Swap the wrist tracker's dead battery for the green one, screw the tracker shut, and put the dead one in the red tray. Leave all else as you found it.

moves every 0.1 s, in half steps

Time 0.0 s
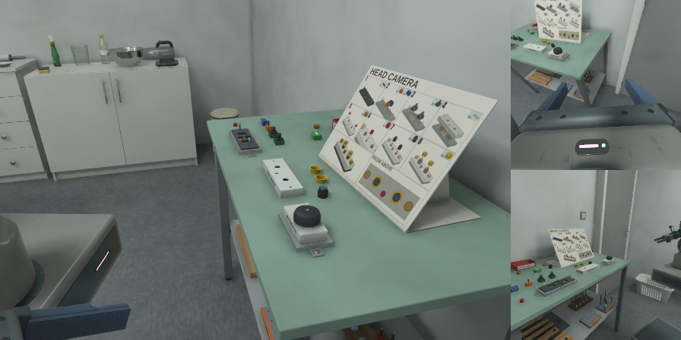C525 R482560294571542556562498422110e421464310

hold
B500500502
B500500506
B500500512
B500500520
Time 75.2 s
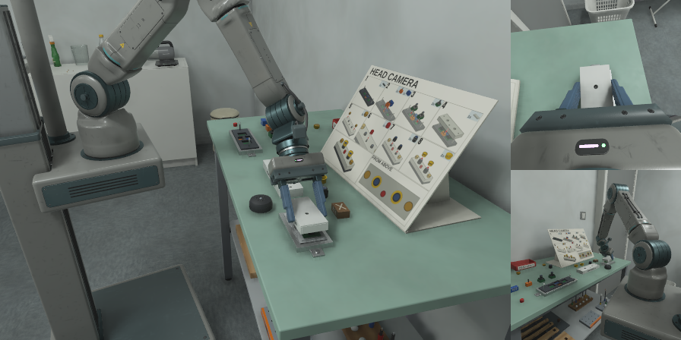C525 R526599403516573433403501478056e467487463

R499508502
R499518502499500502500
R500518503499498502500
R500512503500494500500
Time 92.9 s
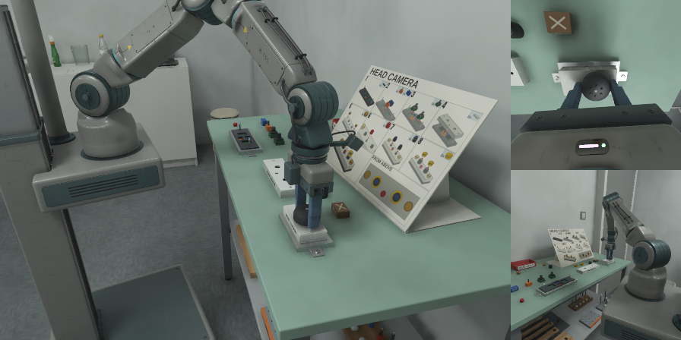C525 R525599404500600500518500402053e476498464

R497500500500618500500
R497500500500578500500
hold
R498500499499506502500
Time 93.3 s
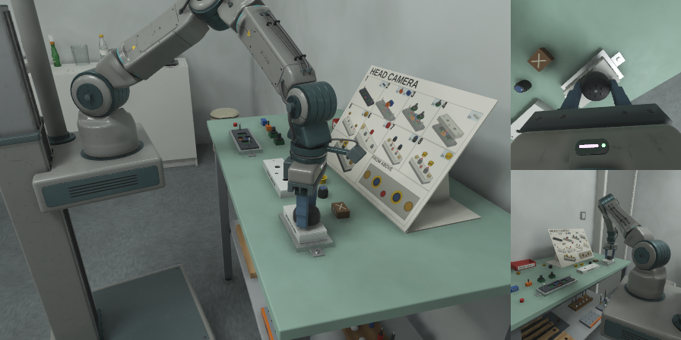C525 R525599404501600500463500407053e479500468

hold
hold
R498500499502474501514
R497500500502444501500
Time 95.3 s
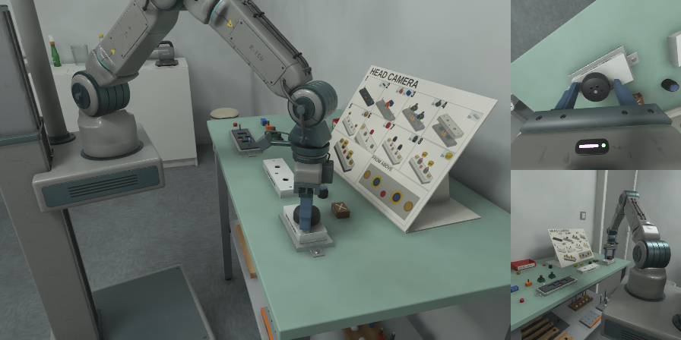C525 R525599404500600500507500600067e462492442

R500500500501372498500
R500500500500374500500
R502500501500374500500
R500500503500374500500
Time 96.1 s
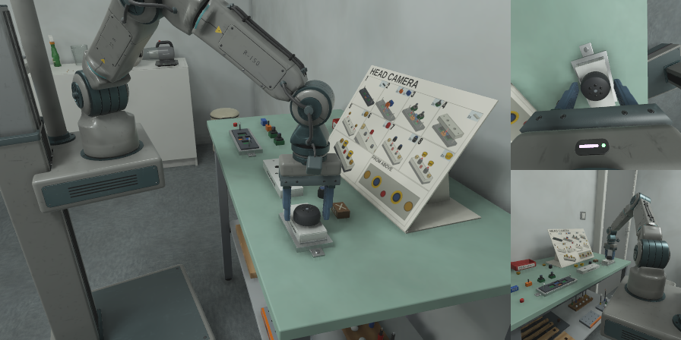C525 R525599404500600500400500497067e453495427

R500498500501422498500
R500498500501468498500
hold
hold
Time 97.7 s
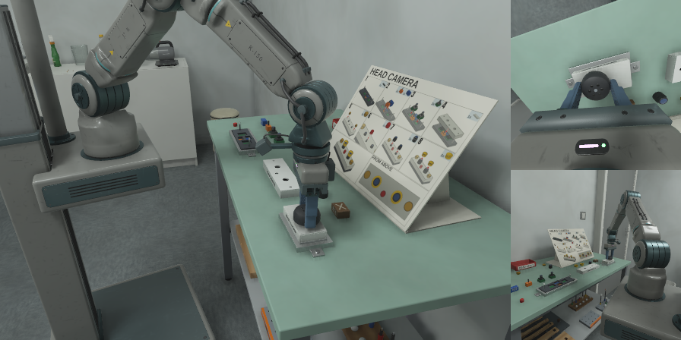C525 R525599404501600500506500600053e462492442

R496502502499626502500
R496502502499628502500
R496502502499628502500e520506529
R497502503499626502500
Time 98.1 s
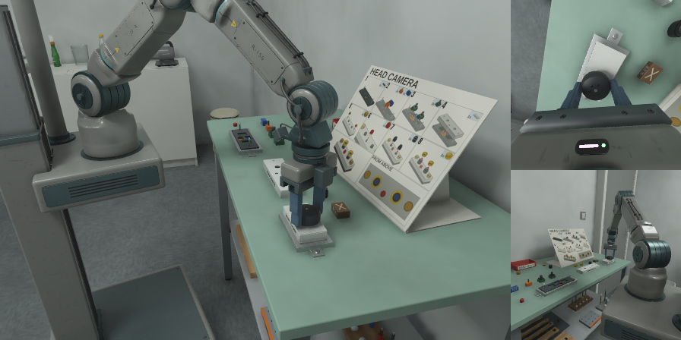C525 R525599404501600500582500558053e466492449

R497502503499626502500
R497502503499626502500
R497502503499628502500
R497502503499628502500
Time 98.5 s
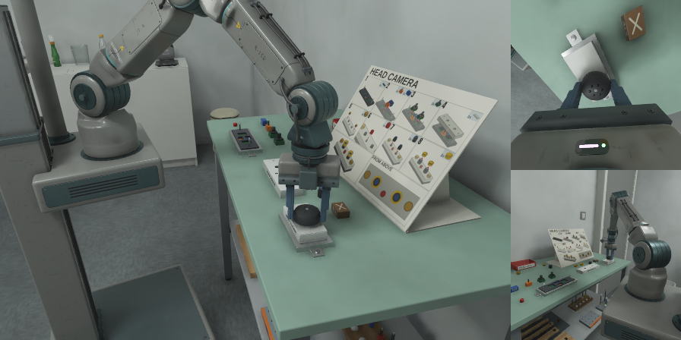C525 R525599404501600500596499473053e471494455

R497502503500626500500
R499502502500626500500
R500502503500626500500
R500502503499628502500
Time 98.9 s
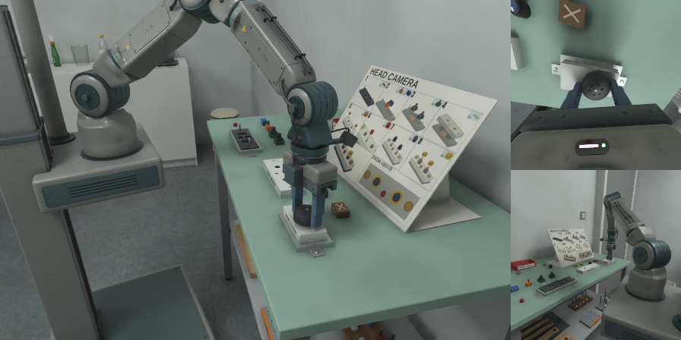C525 R525599404501600500539500408053e475497462

R500502503500628500500
R499502502500618500500
R500502500500576500500
R500502500499532502500
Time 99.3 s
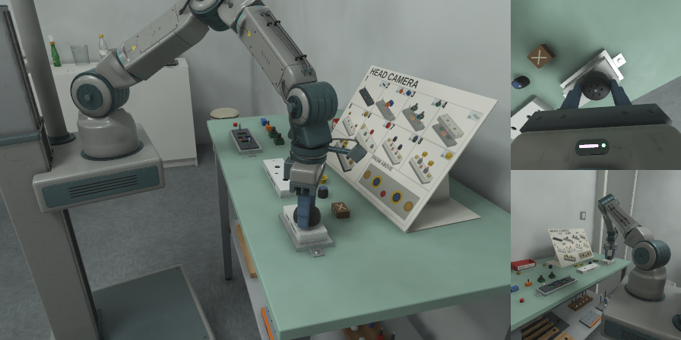C525 R525600405501600500465500406053e479501468

hold
hold
R500502500500474500514
R500502500500444500500
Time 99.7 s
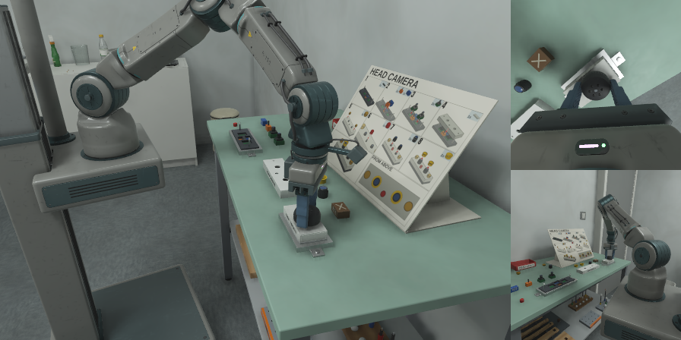C525 R525600405500600500467500406064e479501468

R500502500500410500500
R499500502500388500500
R498498499500376500500
R498498499502374501500
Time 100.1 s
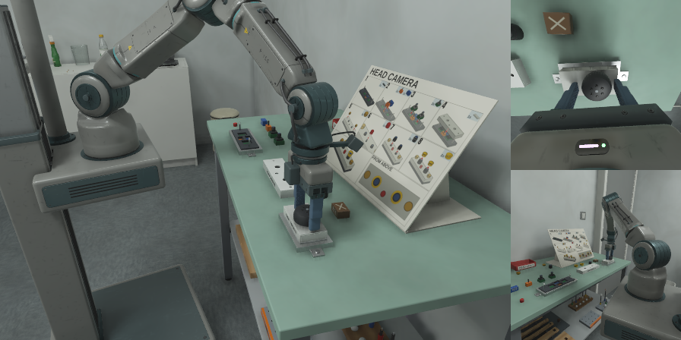C525 R525600405500600500538500407067e475497463

R500500500502374501500
R500500500502372501500
R500498500501372498500
R500498500501374498500
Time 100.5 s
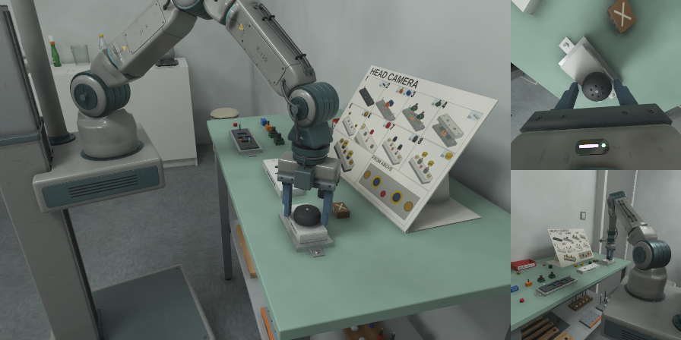C525 R525600405500600500596500472067e471494456

R500500500502374501500
R500500500502374501500
R500500500500374500500
R500498500500374500500
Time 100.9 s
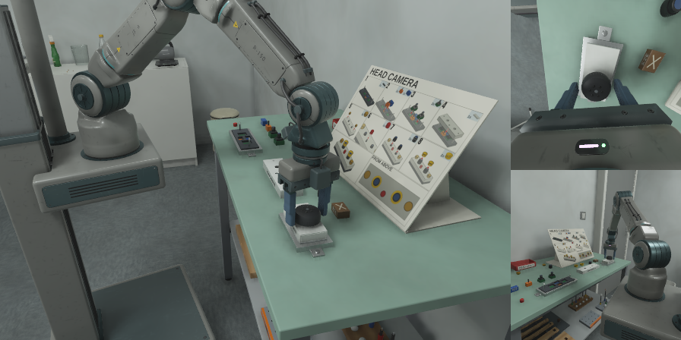C525 R525600404500600500588500547067e467492449

R500500503502372501500
R500500500502372501500
R498500499502374501500
R500498500500374500500
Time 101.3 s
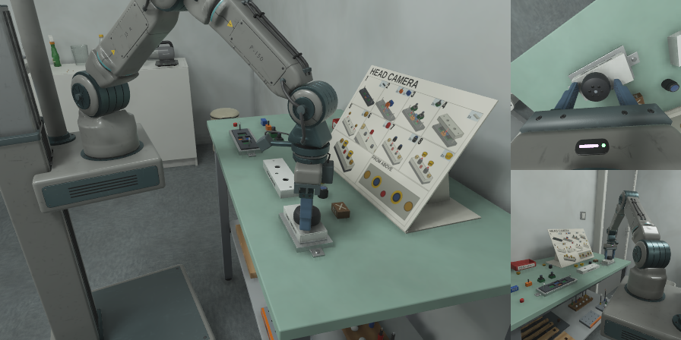C525 R525599404500600500507501600067e462492442

R502500501501374498500
R500500500503374500500e473504457
R497500500502372501500
R500500500500372500500
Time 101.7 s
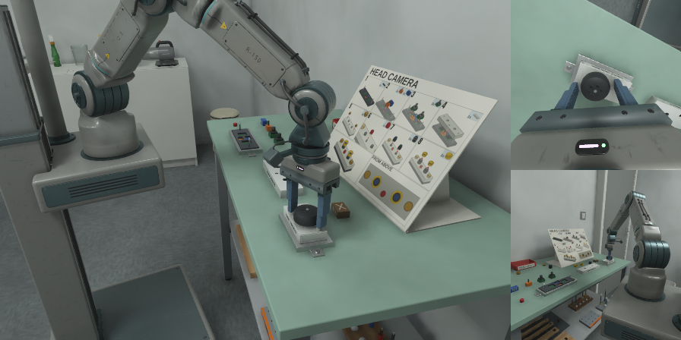C525 R525599404500600500427500568067e457492434

R502500501500374500500
R500498500500382500500
R500498500500424500500
R499500502500468500500
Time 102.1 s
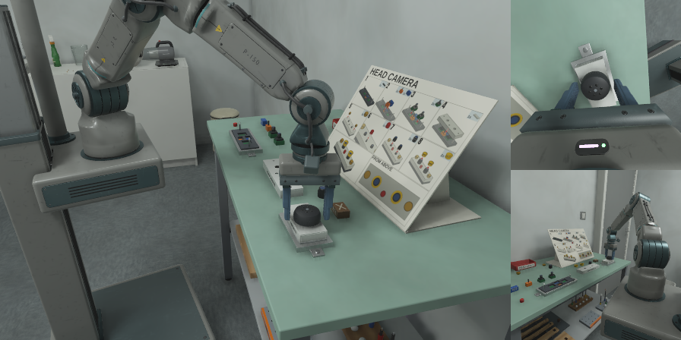C525 R525599404500600499400500502067e454494429

hold
hold
R500500500500526500460
R500500500500556500460
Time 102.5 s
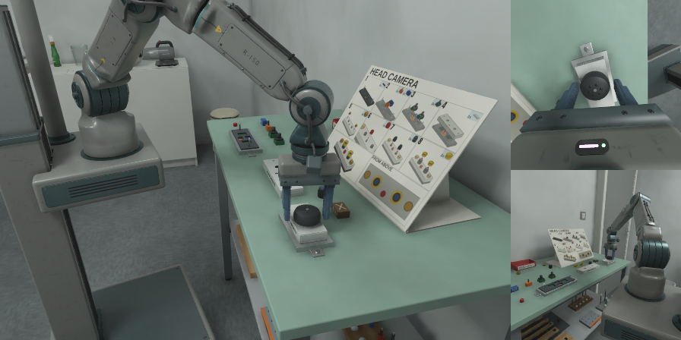C525 R525599404500600500400500501066e454494429

R500500500500590500460
R499500502500612500490
R499500502500624500490
R499502502500626500490
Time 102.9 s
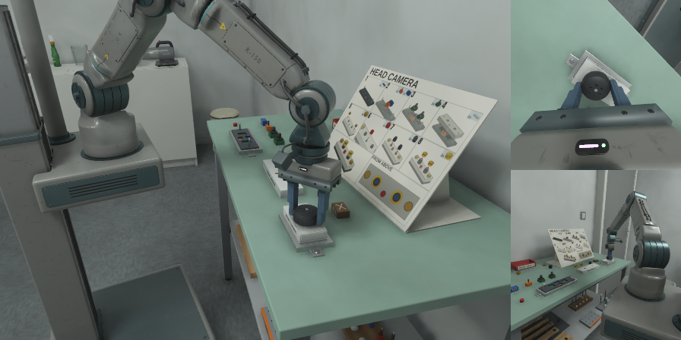C525 R525599404500600500426500567052e458492435

R497502500499628502500
R497502500499628502500
R497502500497628500500
R497502500497628500500
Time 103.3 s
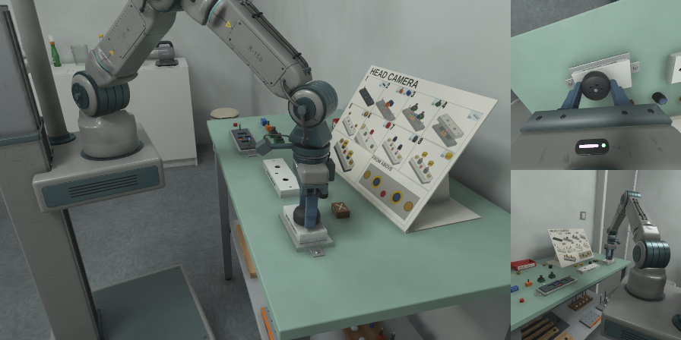C525 R525599404500600500505500600052e462492442

R496502502499628502500e520502532
R496504502499628502500
R496504502499628502500
R497504503499628502500
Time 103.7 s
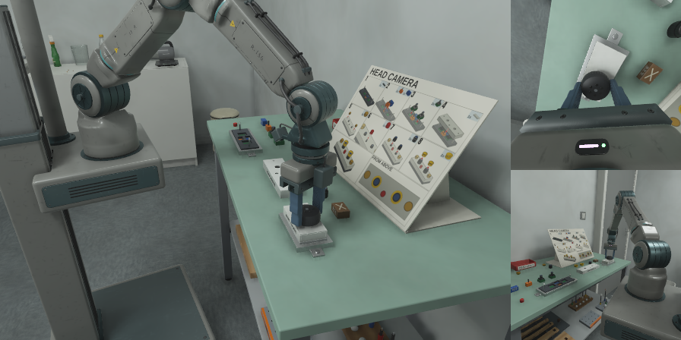C525 R525599404501600500581499558052e466492448

R497504503500628503500
R497504503500626503500
R497502503500626503500
R497502503500628503500
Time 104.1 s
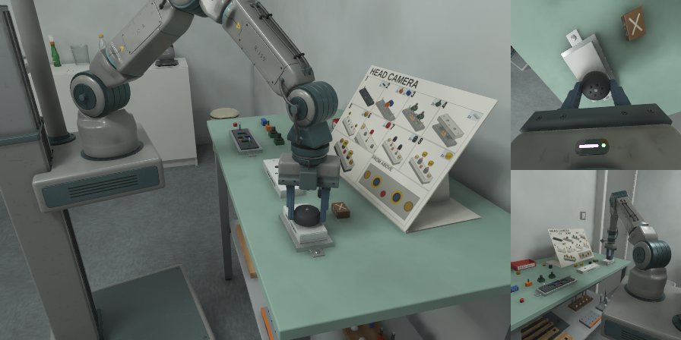C525 R525599404501600500596499473052e471494455

R497504503500628503500
R497504503500628503500
R499504502500628503500
R499504502502626501500
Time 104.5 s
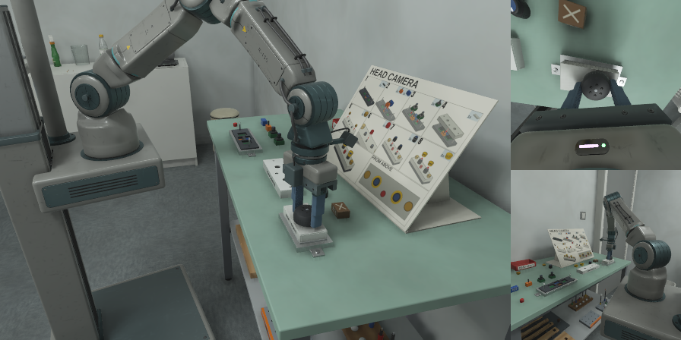C525 R525600404500600500539500408052e475497463

R500504503500626500500
R500504503500620500500
R500504503500578500500
R499504502500532500500
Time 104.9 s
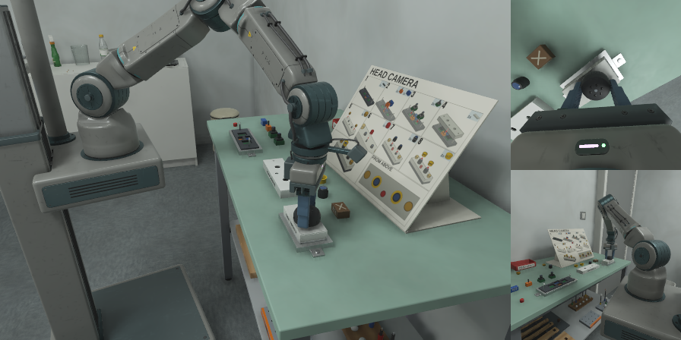C525 R525600405500600500467500405052e479501468

hold
hold
R500500500500500500500
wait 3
R500502500500474500515
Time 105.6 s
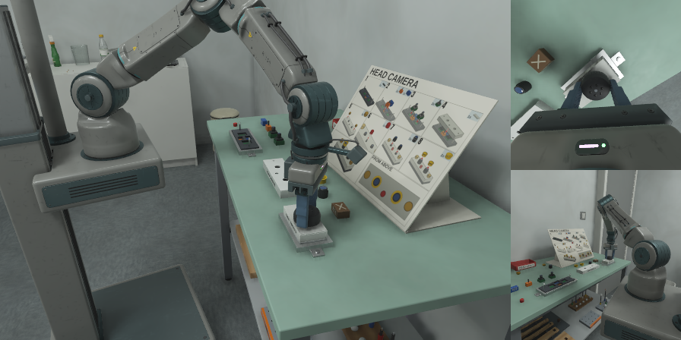C525 R525600405500600500461500408052e479501469

R500502500502444501500
R500502500502412501500
R500500500502390501500
R499500502500380500500
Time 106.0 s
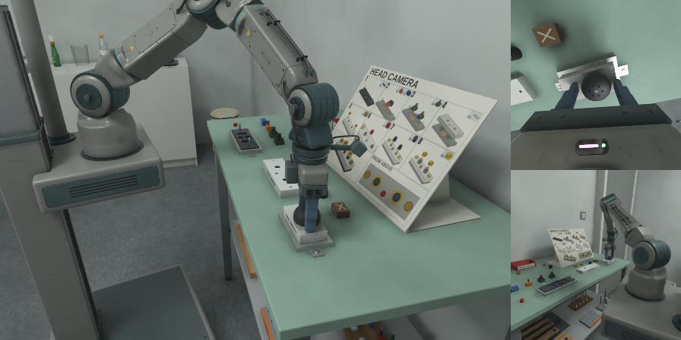C525 R525600405500600500516500401067e477499464

R500500500501378498500
R499500502503376500500
R500498500502376501500
R500498500500376500500
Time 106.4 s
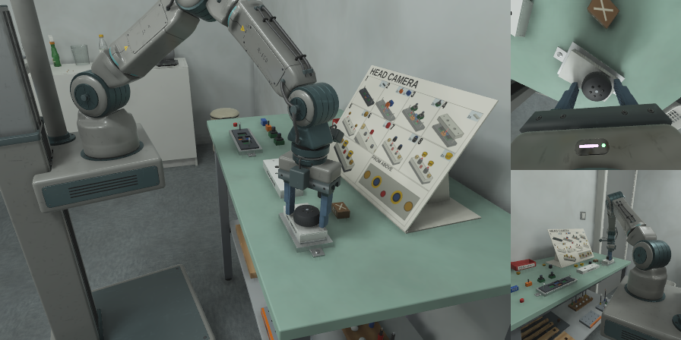C525 R525600405500600500585500448067e473495458

R500500500500378500500
R498500499502378501500
R500500500502378501500
R500498500503376500500
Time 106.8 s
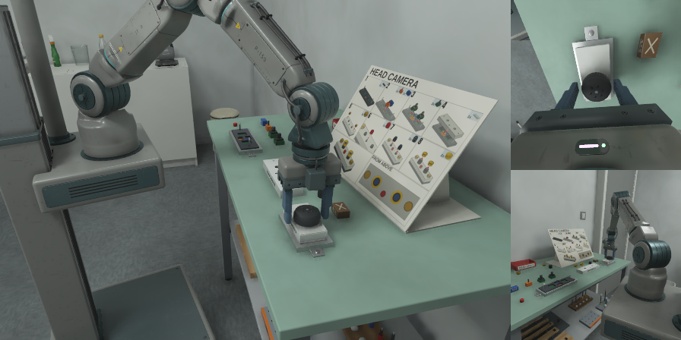C525 R525600405499600500598501521067e469493452

R500498500501376498500
R500500500500376500500
R500500500500378500500
R500500500502378501500
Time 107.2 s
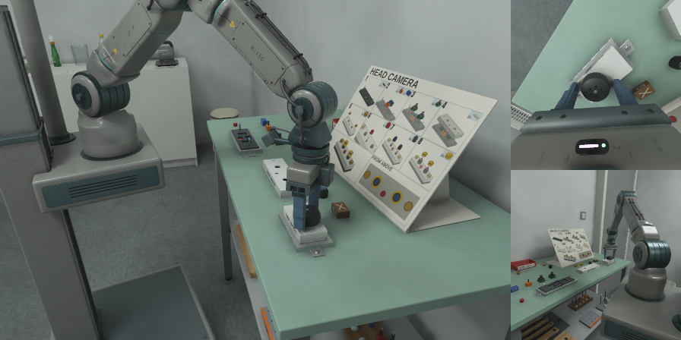C525 R525600405500600499547501588067e464492445

R498500499502386501500
R499500502500424500500
hold
hold
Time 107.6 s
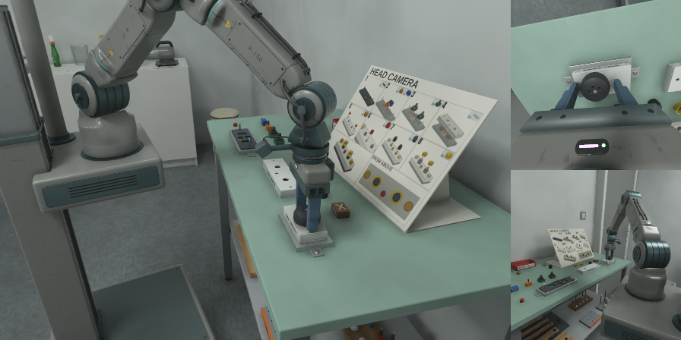C525 R525600405500600500483501599067e461492441

hold
R501500498500500500460
R500500500500500500460
R500500500500500500460
